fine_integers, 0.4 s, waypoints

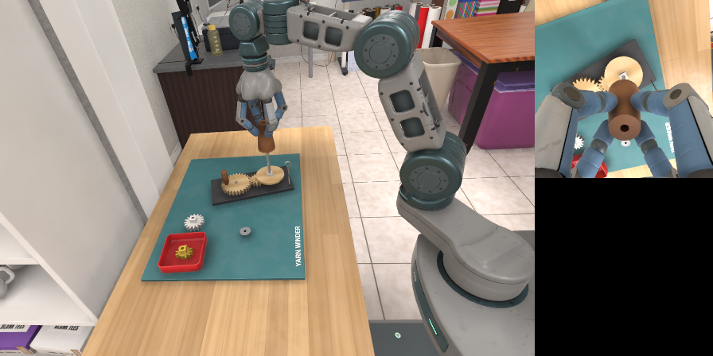R 500 -334 202, 0 0 -100, -46 89 0, 29, tips 0 -23 157, 24 0 157, 0 25 157, -24 0 157. Base. Camera 414 386 607, 10 -78 -62, -99 -5 -10
50005,-33365,20152,7508,-30474,-42,2949,0,-2321,15662,2411,0,15725,0,2527,15691,-2447,0,15669,0,0,0

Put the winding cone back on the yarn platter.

50043,-33296,17781,7511,-30500,-11,1471,0,-938,14989,216,0,14626,0,330,14592,-353,0,14668,3,0,3
